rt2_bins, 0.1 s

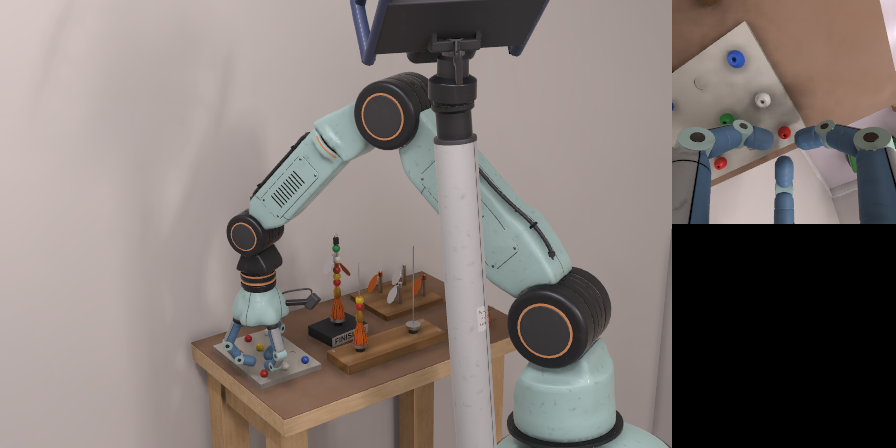R 457 212 33, 0 0 -100, -49 87 0, 23, tips 0 -19 132, 17 10 133, -17 10 132. Base. Camera -991 1041 937, 77 -53 -36, -57 -82 -2

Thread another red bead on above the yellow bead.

0 128 128 125 128 128 128 214 128 128 128 128 128 128 128 128 128 128 128 128
